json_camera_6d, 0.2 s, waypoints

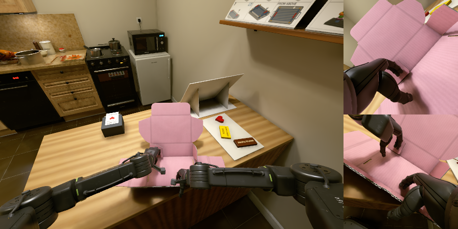R 34 311 600, -23 88 41, -5 -43 90, 66, tips 13 0 105, 20 79 105, 5 79 105, -8 34 55, -18 33 50. L -78 227 693, 3 65 76, -16 75 -64, 55, tips 13 -6 105, 20 -73 105, 6 -72 105, -8 -34 56, -18 -32 50. Base. Head -4 39. Camera 1486, 0 -78 -63
{"right": {"position": [0.034, 0.311, 0.600], "rotation": [-0.972, -0.189, -0.140, -0.047, -0.428, 0.903], "gripper": 0.066, "thumb": [0.013, 0.000, 0.105], "index": [0.020, 0.079, 0.105], "middle": [0.005, 0.079, 0.105], "ring": [-0.008, 0.034, 0.055], "little": [-0.018, 0.033, 0.050]}, "left": {"position": [-0.078, 0.227, 0.693], "rotation": [0.986, 0.104, -0.129, -0.163, 0.750, -0.641], "gripper": 0.055, "thumb": [0.013, -0.006, 0.105], "index": [0.020, -0.073, 0.105], "middle": [0.006, -0.072, 0.105], "ring": [-0.008, -0.034, 0.056], "little": [-0.018, -0.032, 0.050]}, "base": [0.000, 0.000, 0.000], "head": [-0.067, 0.680]}

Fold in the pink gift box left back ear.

{"right": {"position": [0.035, 0.316, 0.604], "rotation": [-0.972, -0.192, -0.136, -0.047, -0.409, 0.911], "gripper": 0.074, "thumb": [0.013, 0.000, 0.105], "index": [0.020, 0.078, 0.105], "middle": [0.003, 0.094, 0.104], "ring": [-0.008, 0.034, 0.055], "little": [-0.017, 0.032, 0.049]}, "left": {"position": [-0.079, 0.227, 0.696], "rotation": [0.986, 0.104, -0.129, -0.163, 0.748, -0.643], "gripper": 0.055, "thumb": [0.013, -0.005, 0.105], "index": [0.020, -0.074, 0.105], "middle": [0.006, -0.073, 0.105], "ring": [-0.008, -0.034, 0.055], "little": [-0.018, -0.032, 0.050]}, "base": [0.000, 0.000, 0.000], "head": [-0.067, 0.681]}
